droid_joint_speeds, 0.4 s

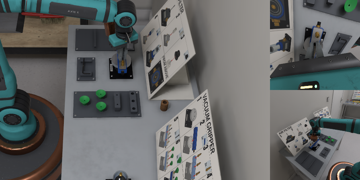R joints 3 -11 111 0 80 -115, 540 -23 105, 0 0 -100, -92 -38 0, 8. Camera 342 -1339 1370, 13 66 -74, 99 -12 7

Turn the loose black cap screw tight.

[0.00, -0.01, 0.00, 0.00, 0.00, 2.00, 1.00]
